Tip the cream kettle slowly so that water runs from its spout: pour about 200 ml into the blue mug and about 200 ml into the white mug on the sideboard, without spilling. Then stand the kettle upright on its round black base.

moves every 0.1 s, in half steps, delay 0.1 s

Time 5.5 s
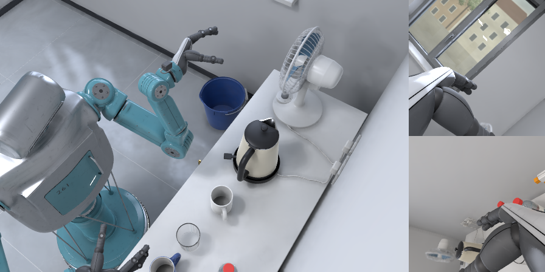C558 R445729316542488590586537465096t515488623i521606624m504606625e356782278 L505698449599495512513505401096t515512623i521394624m504394625e471774412

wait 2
R500502500 L500502500
Re493496505 Le491504503
Re490492508 Le485504506
R500500500e489490510 Le482504509
Re487492511 Le480504510
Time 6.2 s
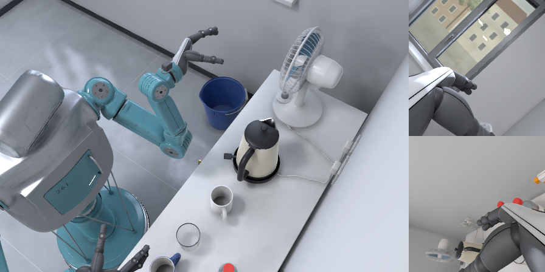C558 R445729316542488590586537465096t515488623i521606624m504606625e354781278 L505698449599495512513505401096t515512623i521394624m504394625e470775413

Re485488512 Le476504511
Re484486514 Le473504512
Re483484517 Le467504514
Re481482518 Le463502516
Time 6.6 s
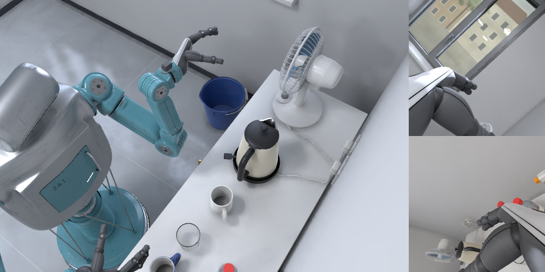C558 R446730316542488590586537465096t515488623i521606624m504606625e352778281 L505698449599495512513505401096t515512623i521394624m504394625e465775415

R500502500e479478518 L502502499e461502516
Re479476518 Le458500518
Re480476520 Le456498519
Re482474520 Le455496521
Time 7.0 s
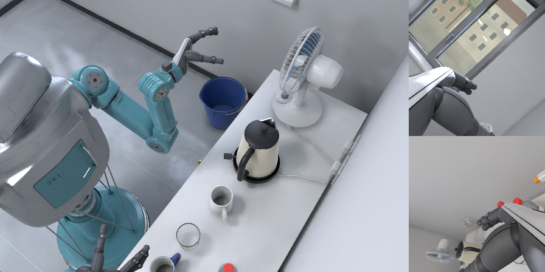C558 R446730316542488590586537465096t515488623i521606624m504606625e347774285 L505698449599495513513505401096t515512623i521394624m504394625e457775419

Re482474520 Le455494521
Re484474519 Le454492519
Re484474519 Le456490519
Re485472518 Le456488519
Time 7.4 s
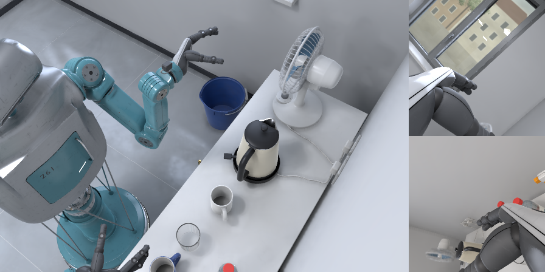C558 R446730316542488590586537465096t515488623i521606624m504606625e344768289 L505698449599495513513505401096t515512623i521394624m504394625e447774423

Re485472518 Le456484519
Re488472519 L500500500e456482520
Re488470519 Le456480520
Re488470519 Le456478519
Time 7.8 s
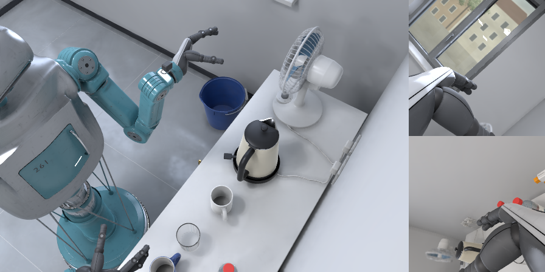C558 R446730316542488590586537465096t515488623i521606624m504606625e341762293 L505698449599495513513505401096t515512623i521394624m504394625e437771427

Re490468519 Le458476518
R500500500e490468519 Le458476520
Re492468518 L500500500e460474519
Re492468518 Le462472518
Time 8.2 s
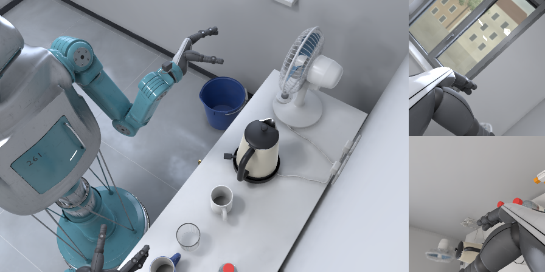C558 R446730316542488590586537465096t515488623i521606624m504606625e338756297 L505698449599495513513505401096t515512623i521394624m504394625e428766431

Re495474515 Le470476516
R500500500e496480512 Le476480511
Re496484508 L500498500e481484507
Re498484507 Le487486505
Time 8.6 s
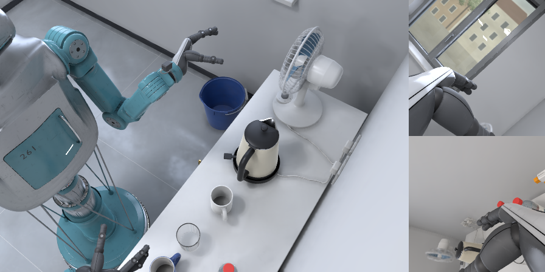C558 R445730316542488590586537465096t515488623i521606624m504606625e337750301 L505698449599495513513505401096t515512623i521394624m504394625e421761435

R500498500 L500498500
Re499492503 Le493492505
hold
hold
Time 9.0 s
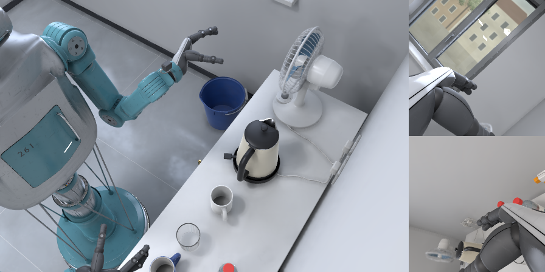C558 R446730316542488590586537465096t515488623i521606624m504606625e337748302 L505698449599495513513505401096t515512623i521394624m504394625e419759436

hold
hold
L508506493505504507500e506498521
L518514485509510514500e514498544
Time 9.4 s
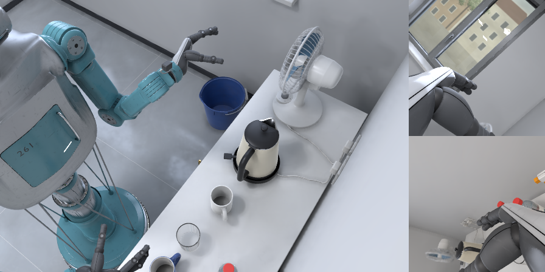C558 R446730316542488590586537465096t515488623i521606624m504606625e337747302 L505698449599496512513505401096t515512623i521394624m504394625e419758436

L526522478515516518500e522496560
L533530473519518523500e521496556
L533534469522520526500e513494540
L531534467522520526500e504496522
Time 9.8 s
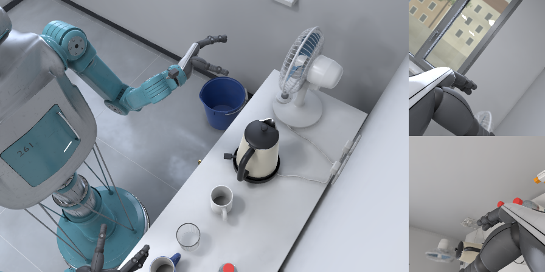C558 R446730316542488590586537465096t515488623i521606624m504606625e337747302 L511704443600509501500518402096t515512623i521394624m504394625e423758447

L529534468522522524500e499500509
L527534469522522524500
L525536469524522523500
L524538468523522521500
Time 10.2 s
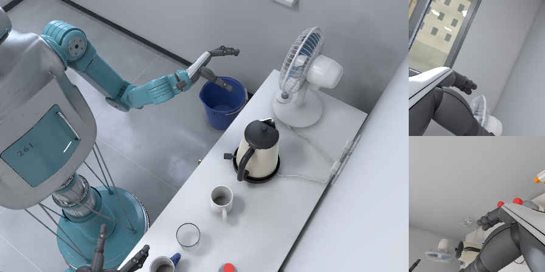C558 R446730316542488590586537465096t515488623i521606624m504606625e337747302 L517712436595528489480532408096t515512623i521394624m504394625e423757450

L520540469523524521500
L519538470522524520500
L517538470524524519500e509488537
L514540469524524519500e512486538
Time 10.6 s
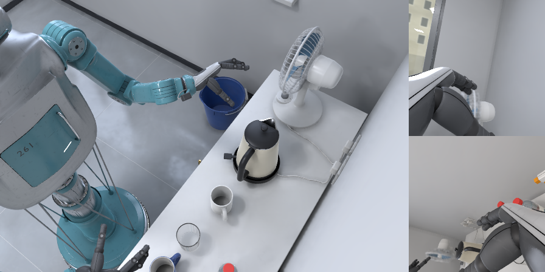C558 R446729316542488590586537465096t515488623i521606624m504606625e337747302 L521721429587544480460543419096t515512623i521394624m504394625e425756455

L512540470523526517500
L510540471523526517500
L509538471525526514500
L507540472525528514500
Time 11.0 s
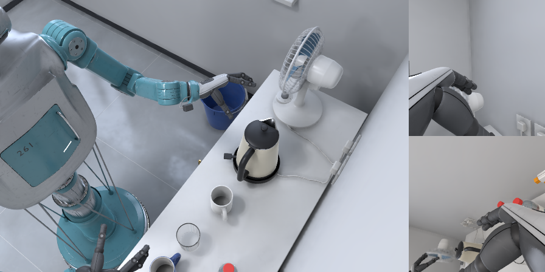C558 R446730316542488590586537465096t515488623i521606624m504606625e337747302 L524730422576559474440550437096t515512623i521394624m504394625e427753463

L505542473524528513500
L503540473523528511500
L501540474523530511500
L499538475523530511500e518472542
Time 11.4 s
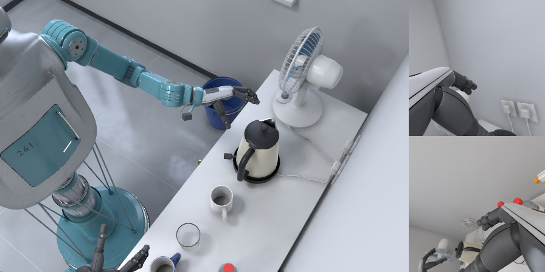C558 R446729316542488590586537465096t515488623i521606624m504606625e337747302 L524740416565570471425553461096t515512623i521394624m504394625e429750470

L498538477522530509500
L496538478522530507500
L494538479521532505500
L493536481520532503500
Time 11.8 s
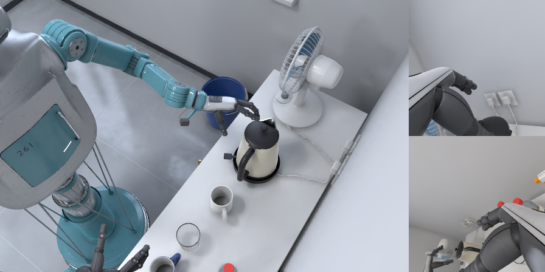C558 R446729316542488590586537465096t515488623i521606624m504606625e337747302 L523748411554579471416553488096t515512623i521394624m504394625e433744478

L491534482520532503500
L492534484520534501500
L493532486518534497500
L491532488518534496500
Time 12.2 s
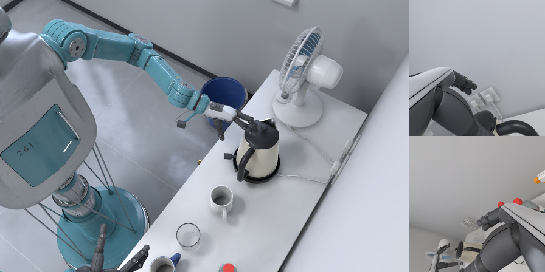C558 R446729316542488590586537465096t515488623i521606624m504606625e337747302 L521756407546584471416552517096t515512623i521394624m504394625e436738484

L490528491517534494500
L491526493514532493500
L494520496512528493500
L497514497509522495500
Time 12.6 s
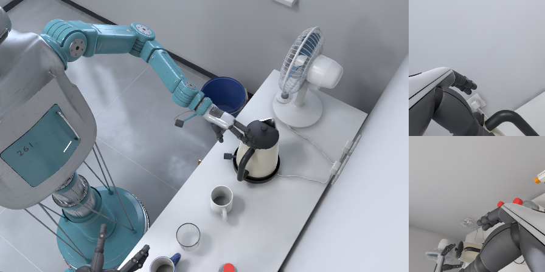C558 R446729316542488590586537465096t515488623i521606624m504606625e337747302 L519762405543585470426553542096t515512623i521394624m504394625e439731489

L497506499505512496500
hold
hold
hold
L512514491500496500500t500495501i500505501m500506500
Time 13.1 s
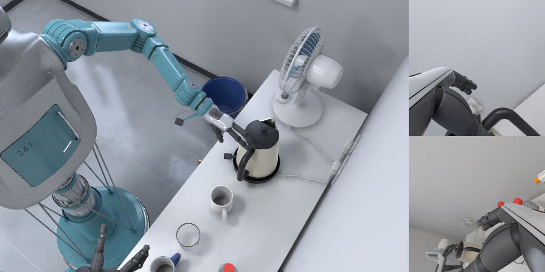C558 R446729316542488590586537465096t515488623i521606624m504606625e337747302 L519763405543585470431553549096t515512623i521394624m504394625e440727491

L523528481500492500500t500489501i500511501m500511500
L532542471498488501500t500489501i500512501m500512500
L538548469498486501500t500487500i500512500m500512500
L530552472500486500500t500488500i500511500m500512500
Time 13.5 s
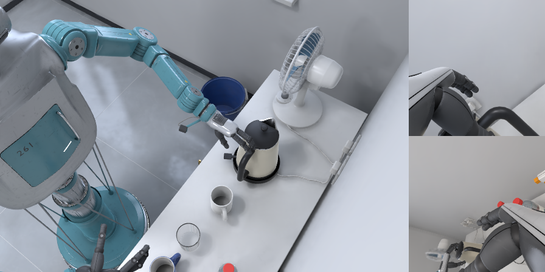C558 R446729316542488590586537465096t515488623i521606624m504606625e337747302 L523769402545585472428553545083t515502624i521405626m504404625e441734484

L522550479499490498500t500496500i500502500m500502500e494538449
L511548490t501482499i500511499m500507499e492526467
L502546499500500500500t500496500i500504500m500504500e489520481
L489536506500506500500t500487499i500509500m500506500
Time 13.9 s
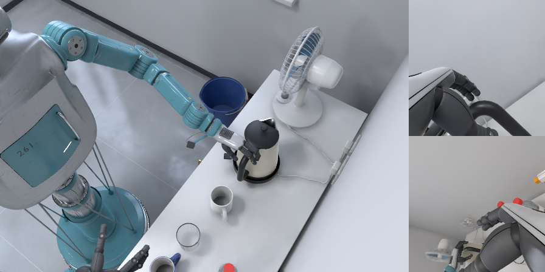C558 R446730316542488590586537465096t515488623i521606624m504606625e337747302 L528780397547585474425553540062t515491625i521415626m504413625e440742473

L481524513500512500500t499505500i500498500m500501500
L474512522500518500500
L468506529500522500500
L466502534500524500500
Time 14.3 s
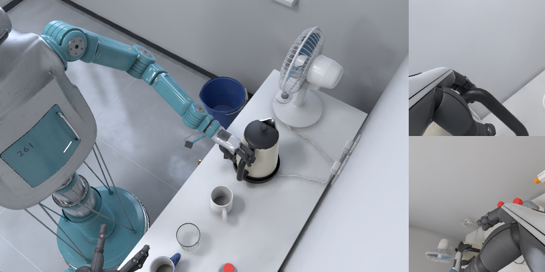C558 R446729316542488590586537465096t515488623i521606624m504606625e337747302 L525785399545585471429553546055t515487624i521417625m504417625e438742476

L469502537500526500500
L475502541501526502500
L478502544501524502500i499503500
L481500546500524500500i499504500
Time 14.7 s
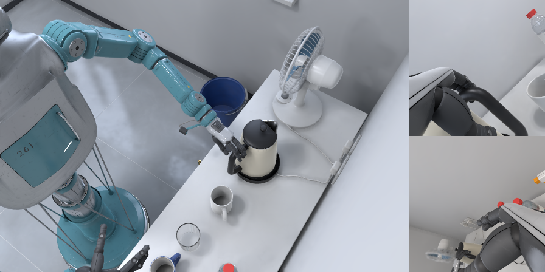C558 R446729316542488590586537465096t515488623i521606624m504606625e337747302 L518785406539585463439553558058t515489624i521415625m504417625e439733487

L483502547500524500500
L488502549499524503500
L493502550499524503500i500503501m500501501
L499502549500524500500m500502501
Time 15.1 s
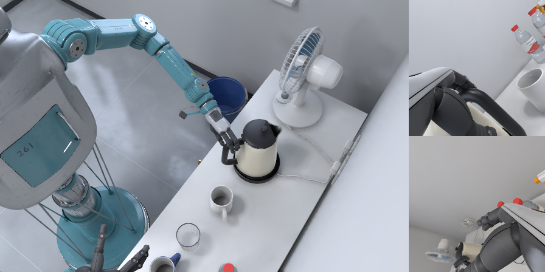C558 R445729316542488590586537465096t515488623i521606624m504606625e337747302 L514785415531585457450553568058t515489624i521417625m504416625e441724494

L502502551500524500500
L506502551500524500500
L511502552500524500500m499504499
L514502550501522502500i500500499
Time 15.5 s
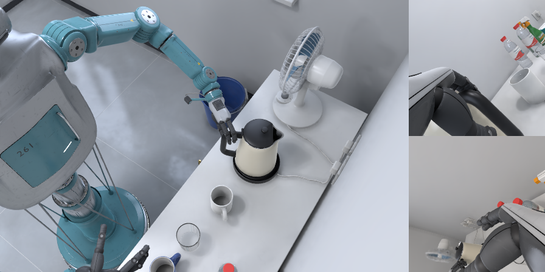C558 R445729316542488590586537465096t515488623i521606624m504606625e337747302 L514785425523584452463554576058t515489624i521419626m505415626e444718495

L517500547501522502500i500499499m499504499
L520498544501520502500i500498500m499504500
L518492538500518500500m499505500
L512474526i500499500
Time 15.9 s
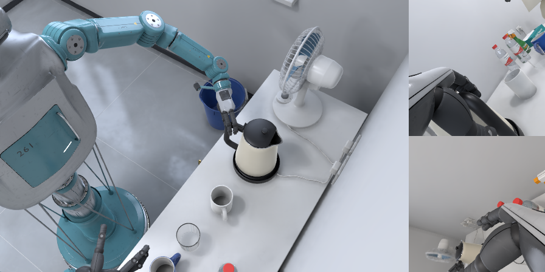C558 R446729316542488590586537465096t515488623i521606624m504606625e337747302 L517785434515585449476553581058t515489624i521418625m504416625e449719489

L504456511500500500500
L500440500500492500500
L498434494500490500500m500501499
L495442491500490500500m500499500
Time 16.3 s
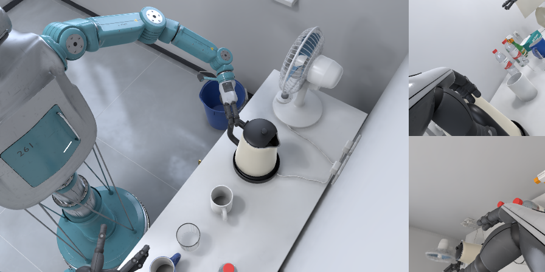C558 R446729316542488590586537465096t515488623i521606624m504606625e337747302 L518777437514585449478553582056t515489624i521417625m503420625e450714492

L493458492498492501500m501497500
L496478495
L499492498
hold
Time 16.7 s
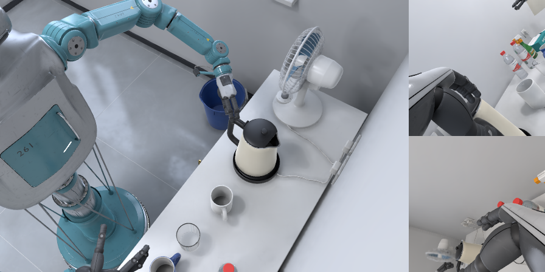C558 R445729316542488590586537465096t515488623i521606624m504606625e337747302 L517768436516585449474553581057t515489624i521417625m504418625e448705498

hold
L495498504494494502500t500503500i500497500m500497500
L490494508487488505500t500508500i500492500m500491500
L486490514479482508500t500513500i500487500m500486500
